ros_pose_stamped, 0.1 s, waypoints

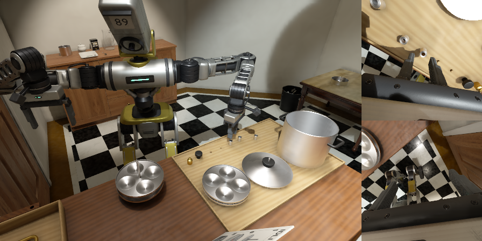R 340 -280 258, 0 0 -100, 0 -100 0, 110. L 249 383 68, 0 0 -100, 70 -71 0, 32. Base. Camera 968 60 638, -83 11 -55, 14 99 -2
right_pose: {position: {x: 0.3399, y: -0.2802, z: 0.2582}, orientation: {x: -1.000, y: 0.000, z: 0.000, w: 0.000}}
right_gripper: {position: 0.1100}
left_pose: {position: {x: 0.2491, y: 0.3834, z: 0.0682}, orientation: {x: -0.925, y: -0.380, z: 0.000, w: 0.002}}
left_gripper: {position: 0.0317}
base: {forward: 0.0000, left: 0.0000, turn_left: 0.000}

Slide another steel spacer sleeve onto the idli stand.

right_pose: {position: {x: 0.3394, y: -0.2798, z: 0.2579}, orientation: {x: -1.000, y: 0.000, z: 0.000, w: 0.000}}
left_pose: {position: {x: 0.2491, y: 0.3830, z: 0.0670}, orientation: {x: -0.925, y: -0.381, z: 0.001, w: -0.001}}
base: {forward: -0.0004, left: 0.0000, turn_left: 0.000}
